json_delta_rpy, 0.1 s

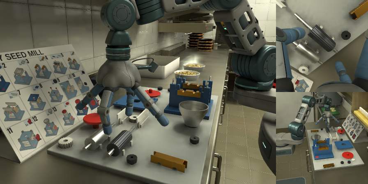R 549 237 957, 0 0 -100, 3 100 0, 97, tips 0 -58 157, 124 0 138, 0 58 158, -124 0 138. Base. Camera 308 717 1199, 35 -89 -30, -93 -37 1

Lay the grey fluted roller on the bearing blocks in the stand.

{"arm": {"position": {"x": -0.1, "y": -0.3, "z": -6.7}, "rotation": {"roll": 0.0, "pitch": 0.0, "yaw": 0.2}}}
